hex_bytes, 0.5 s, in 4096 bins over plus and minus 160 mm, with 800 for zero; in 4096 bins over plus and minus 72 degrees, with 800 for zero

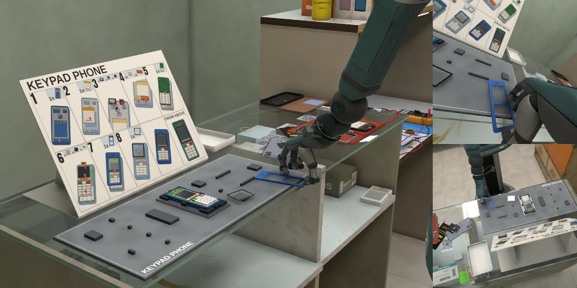R 171 527 1234, -17 98 -9, -45 1 89, 31, tips -1 14 107, 16 75 108, 6 44 64. Camera 534, 0 33 94, 100 1 0

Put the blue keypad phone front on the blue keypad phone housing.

85E7FB7C47DE875885B9182E8097E17F78228088007F2873
